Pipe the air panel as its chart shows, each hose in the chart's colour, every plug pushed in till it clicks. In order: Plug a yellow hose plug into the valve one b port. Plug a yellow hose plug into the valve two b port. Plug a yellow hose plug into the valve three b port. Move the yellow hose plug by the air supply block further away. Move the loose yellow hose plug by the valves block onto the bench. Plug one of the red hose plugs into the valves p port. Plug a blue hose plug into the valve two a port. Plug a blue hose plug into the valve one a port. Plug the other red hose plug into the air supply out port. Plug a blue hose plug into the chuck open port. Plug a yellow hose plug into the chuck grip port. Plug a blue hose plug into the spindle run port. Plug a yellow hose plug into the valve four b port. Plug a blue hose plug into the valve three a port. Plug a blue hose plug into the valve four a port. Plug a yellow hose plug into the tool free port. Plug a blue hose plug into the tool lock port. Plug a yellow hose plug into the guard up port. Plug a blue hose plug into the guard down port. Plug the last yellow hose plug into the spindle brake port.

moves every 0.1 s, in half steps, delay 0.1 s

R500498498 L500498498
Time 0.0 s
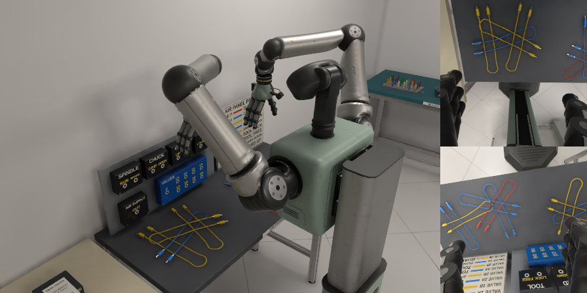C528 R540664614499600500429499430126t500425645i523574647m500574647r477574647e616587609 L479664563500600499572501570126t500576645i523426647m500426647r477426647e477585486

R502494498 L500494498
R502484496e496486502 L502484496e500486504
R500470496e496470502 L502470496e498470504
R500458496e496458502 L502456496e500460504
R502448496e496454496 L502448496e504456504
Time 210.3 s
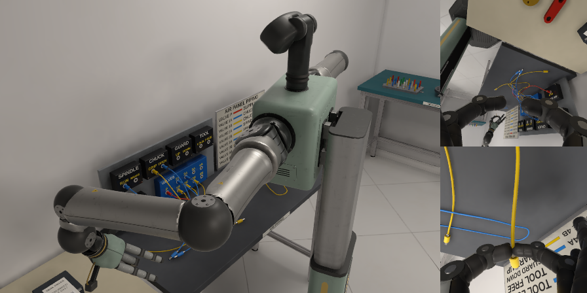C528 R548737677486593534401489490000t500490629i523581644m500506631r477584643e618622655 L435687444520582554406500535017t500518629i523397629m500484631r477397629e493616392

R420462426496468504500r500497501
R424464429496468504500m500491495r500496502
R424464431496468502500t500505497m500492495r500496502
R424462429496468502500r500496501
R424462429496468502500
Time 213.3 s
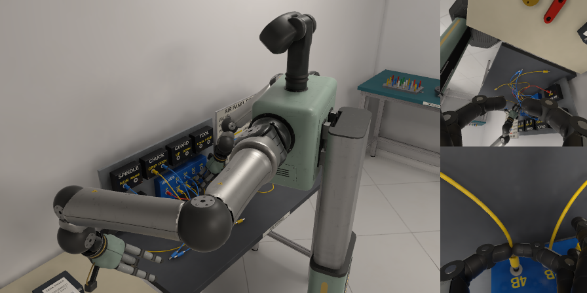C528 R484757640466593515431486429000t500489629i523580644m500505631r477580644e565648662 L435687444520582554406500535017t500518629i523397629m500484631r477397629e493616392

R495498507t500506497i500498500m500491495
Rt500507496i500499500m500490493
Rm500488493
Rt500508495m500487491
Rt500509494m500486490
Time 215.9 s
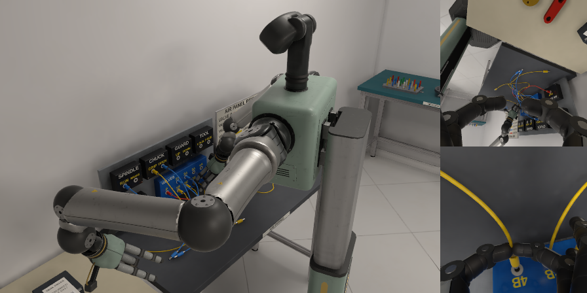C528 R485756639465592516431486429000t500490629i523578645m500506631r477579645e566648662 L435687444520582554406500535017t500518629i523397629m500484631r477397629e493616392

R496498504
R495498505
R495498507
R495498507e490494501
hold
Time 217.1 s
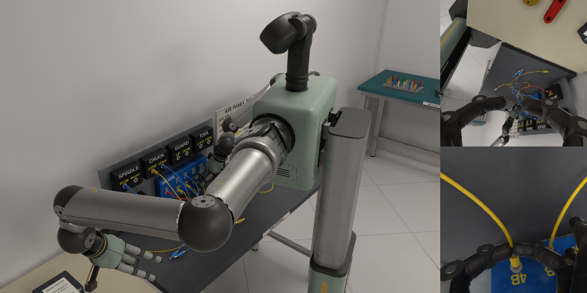C528 R483756640464592516431486429000t500490629i523578645m500506631r477577645e564648662 L435687444520582554406500535017t500518629i523397629m500484631r477397629e493616392

R484496518i500499500
R482496520
R477492525
R475492525
R480494520
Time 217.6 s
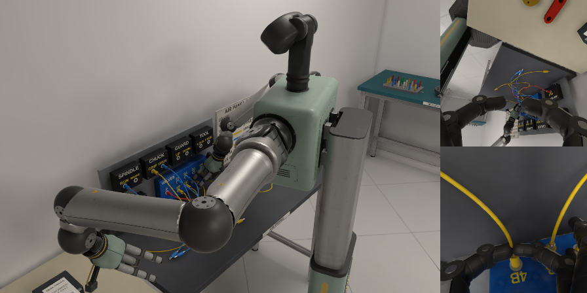C528 R481756642465592516431486429000t500490629i523577645m500506631r477577645e563648662 L435687444520582554406500535017t500518629i523397629m500484631r477397629e493616392

R484492516
R491494511
R495496505
R502498498
R504498496
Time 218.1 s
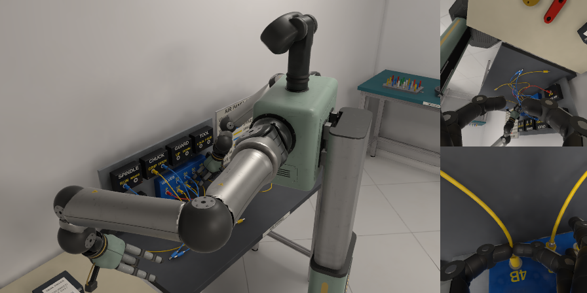C528 R481756642465592516431486429000t500490629i523577645m500506631r477577645e563648662 L435687444520582554406500535017t500518629i523397629m500484631r477397629e493616392

hold
R504498498t500509495m500486491
Rt500506497m500490494r500499501
Rt500505497m500492495
hold
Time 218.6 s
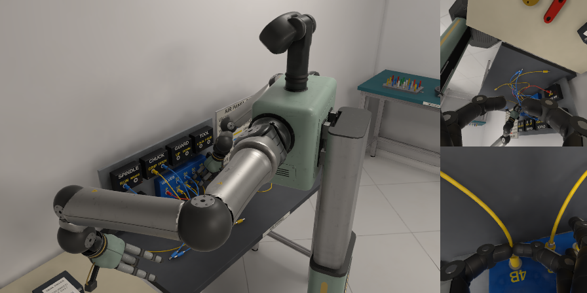C528 R481756642464592516431486429000t500490630i523577645m500506632r477577645e564648662 L435687444520582554406500535017t500518629i523397629m500484631r477397629e493616392

Rr500501500
Rt500502498i500507497m500496496r500507496
Rt500497499i500514492m500504498r500517490
Rt500493500i500520487m500509499r500518489
Rt500493500m500510499r500517489
Rt500494500i500511492m500507500r500511492
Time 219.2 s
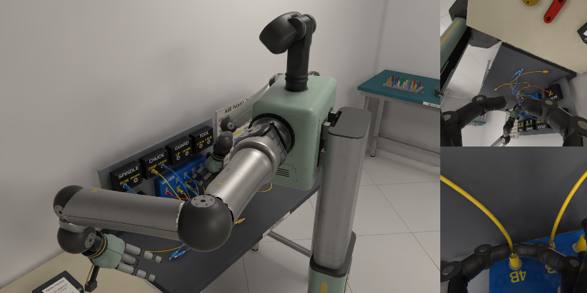C528 R481756642465592516431486429008t500486629i523592637m500511630r477594636e564648662 L435687444520582554406500535017t500518629i523397629m500484631r477397629e493616392

Rt500497500i500510493r500506495
Rt500499500i500510493
R502496496i500511490r500501499
R509482491i500509492r500503498
R520466486i500504496
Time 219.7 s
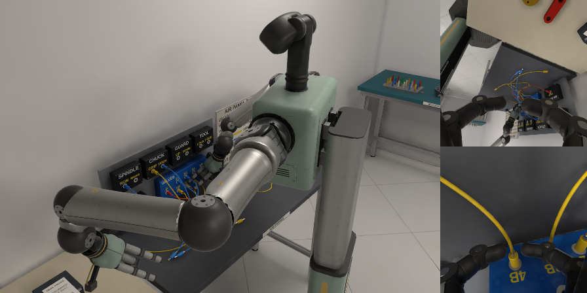C528 R482756641465592516431486429017t500482629i523603628m500516630r477601631e564648662 L435687444520582554406500535017t500518629i523397629m500484631r477397629e493616392

R531436477i500499501r500502498
R534408470i500497503
R525386473i500497503r500506495e525450513
R520384480500498500500i500498502r500504496e513448510
R508382481500494498500i500499501r500502499
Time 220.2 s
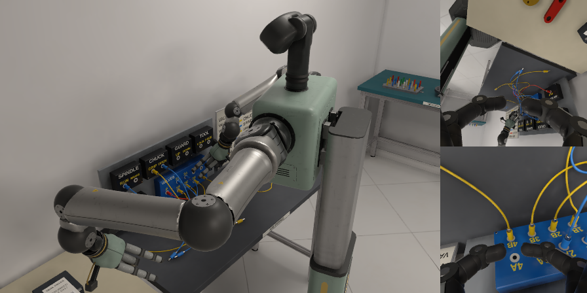C528 R488734635464592516431486429017t500482629i523603628m500516630r477601630e571640665 L435687444520582554406500535017t500518629i523397629m500484631r477397629e493616392

R495388473498488498500
R480406449498474496500
R469430422499460494500
R463458401499452494500e417486490
R461478387497448494500e405490483
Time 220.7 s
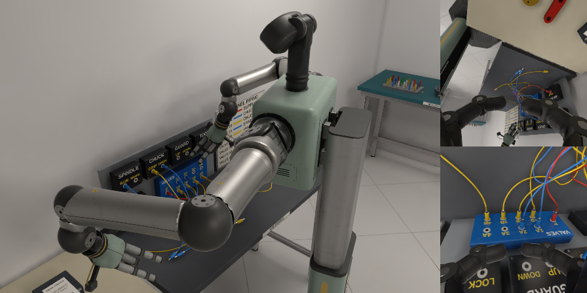C528 R484709621464593507449486415017t500482629i523603629m500516630r477603629e565630665 L435687444520582554406500535017t500518629i523397629m500484631r477397629e493616392

R463490383497446494500
R467496387498448496500
R467504385498446496500
R469512388499448494500
R469522390499450494500e404514443
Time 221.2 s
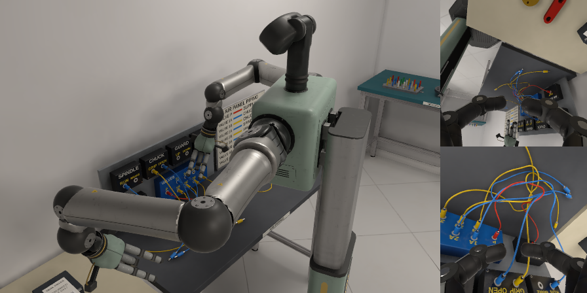C528 R473709589471595488496487401017t500482629i523603629m500516630r477603629e539630658 L435687444520582554406500535017t500518629i523397629m500484631r477397629e493617392

R469530390498450496500e409512437
R470536392500450496500e414522430
R470540394500452496500e417526420
R470546396500452496500
R473554404500456496500
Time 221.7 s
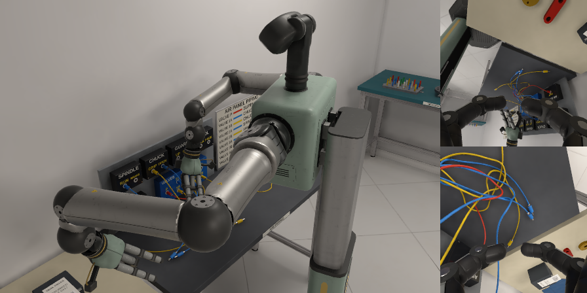C528 R463720555486596478545486412017t500482629i523603629m500516630r477603629e510637634 L435687444520582554406500535017t500518629i523397629m500484631r477397629e493616392

R478570415500462498500
R484588434502470498500
R491606457502480500500
R494610479500490502500
R501600494500496502500e502548468
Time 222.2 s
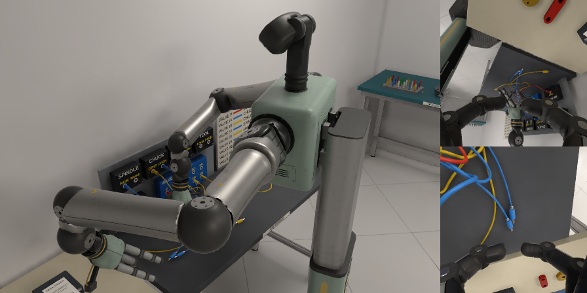C528 R459742539494597477565486425017t500482629i523603629m500516630r477603629e501647617 L435687444520582554406500535017t500518629i523397629m500484631r477397629e493616392

R504582502
R504558502
R502538502
R502516500
R504504502
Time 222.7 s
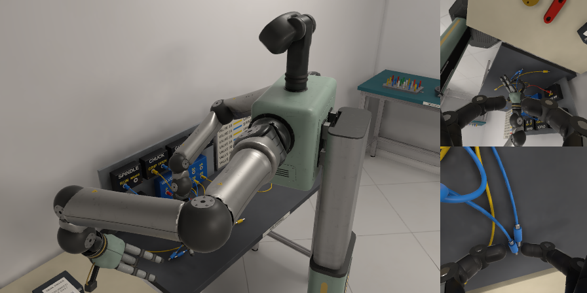C528 R459760539494597477566486426017t500482629i523603629m500516630r477603629e502657611 L435687444520582554406500535017t500518629i523397629m500484631r477397629e493616392

hold
hold
R502498500
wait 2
R502496500
hold
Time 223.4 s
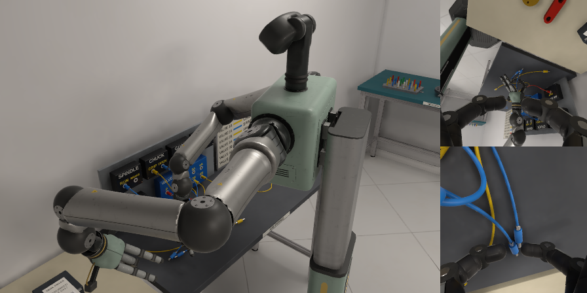C528 R459760539493597477565487426017t500482629i523603629m500516630r477603629e502657611 L435687444520582554406500535017t500518629i523397629m500484631r477397629e493616392

hold
hold
R498506500500490500500t500501500
R494514499500482502500t500503498i500499501m500496498r500498502
R492520497500478502500t500501500i500499500m500499501r500499500
R492522497500480502500t500502499m500497499r500499501
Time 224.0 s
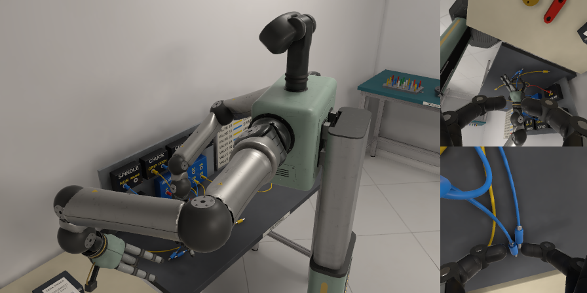C528 R458761539495597476571487430015t500483629i523603629m500515630r477603629e501657610 L435687444520582554406500535017t500518629i523397629m500484631r477397629e493616392

R495524495500486500500t500505498i500498502m500493497r500496503
R498524498500494500500t500500501i500502498m500500501r500501499
R499516494t500499501i500504496
R497508494m500504502
R499502494
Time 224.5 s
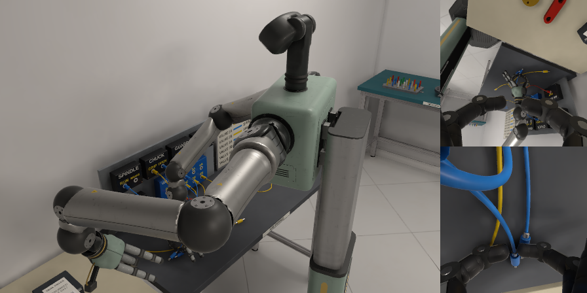C528 R456768537497597476578487438011t500485629i523599633m500513630r477602630e500659603 L435687444520582554406500535017t500518629i523397629m500484631r477397629e493616392

hold
hold
Rm500502502
Rm500503502
Rt500503500m500501502
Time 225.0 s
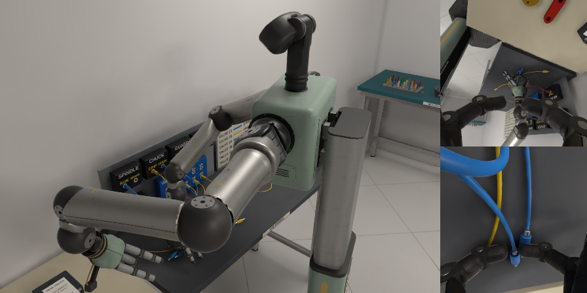C528 R455768537497597476578487438012t500484629i523598633m500513629r477602629e500659603 L435687444520582554406500535017t500518629i523397629m500484631r477397629e493616392

Rt500505500m500497501
Rt500505500
Rt500504500m500497501
Rt500504500m500497501
Rt500504500m500497502
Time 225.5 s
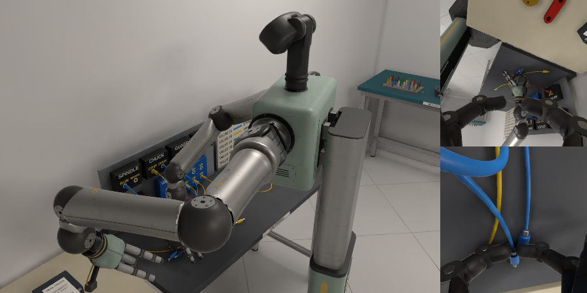C528 R455768537497597476578487438003t500489629i523598633m500509629r477602629e500659603 L435687444520582554406500535017t500518629i523397629m500484631r477397629e493616392

Rt500501499m500498500
Rt500506495i500502499m500492496r500497503
Rt500510493i500498501m500487492r500494505
Rt500511493i500495504m500486492r500494505
Ri500494505r500494505
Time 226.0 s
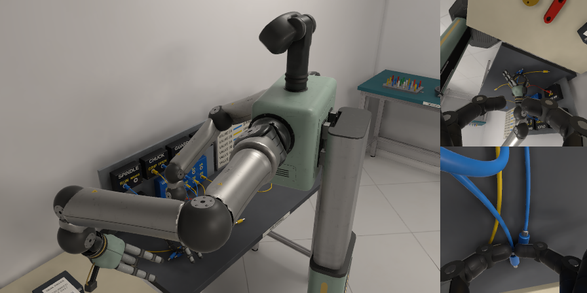C528 R455768537497597476578487438002t500489630i523598633m500508629r477600631e500660603 L435687444520582554406500535017t500518629i523397629m500484631r477397629e493616392

Ri500493505r500494505
Rt500507495m500493497r500493505
Rt500505497i500496503m500496500r500493504
Ri500495503m500496499r500493504
Ri500496502r500493504
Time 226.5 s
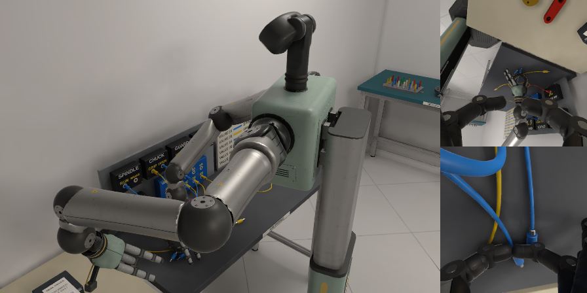C528 R455768537497597476578487438000t500490630i523590639m500505628r477590639e500660603 L435687444520582554406500535017t500518629i523397629m500484631r477397629e493616392

Rt500506496i500498501r500493504
R504494500i500498501r500494503
R506486499i500496502r500496502
R513476493500506502500i500497502r500497501
R523468489500516502500i500497501r500497501
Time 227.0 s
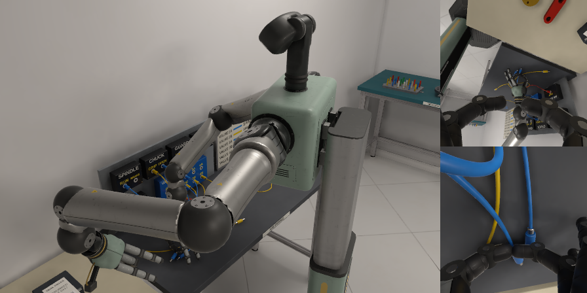C528 R456767536497597476577487438000t500490630i523584642m500505628r477581644e500659604 L435687444520582554406500535017t500518629i523397629m500484631r477397629e493616392

R534468486500528502500
R538476482500540504500t500504497m500497499r500501500
R536486484502540504500t500505497m500496499r500504498
R532490486500534504500t500505496i500501499
R521492492500522502500t500506496m500495498
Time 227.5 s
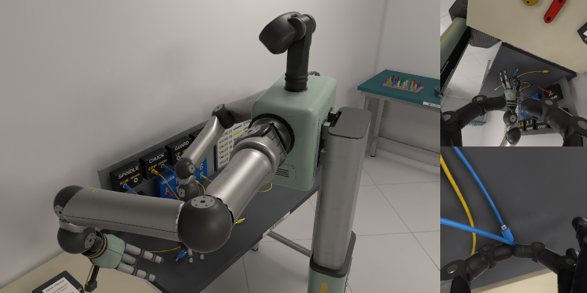C528 R463761532488597478558489419000t500491630i523581644m500505629r477580644e503661610 L435687444520582554406500535017t500518629i523397629m500484631r477397629e493616392

Rm500494497
Rt500507495m500493496
Ri500499501m500492496r500499501
Ri500497502r500498501
Rr500497502
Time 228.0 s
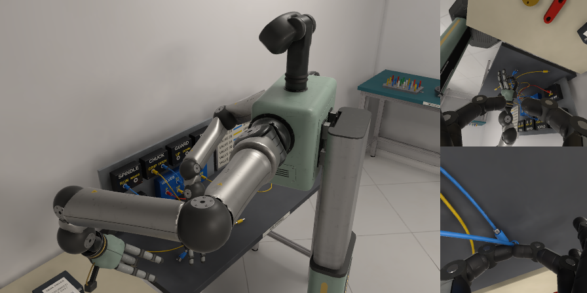C528 R466760531485597479550490414000t500491630i523581643m500505629r477581643e505663611 L435687444520582554406500535017t500518629i523397629m500484631r477397629e493616392

Ri500497501r500497501
R510496497
R521494490500502502500e496498496
R540490485500504502500
R563484479500506500500
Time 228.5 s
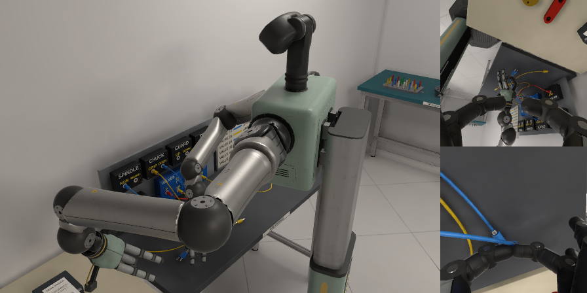C528 R468759530484597479550490414000t500491630i523578645m500505629r477578645e504663611 L435687444520582554406500535017t500518629i523397629m500484631r477397629e493616392

R581482481500508498500
R585480494500514500500
R587482512500520498500
R585486530502524496500
R579488545502528496500t500508494m500491495e523508531
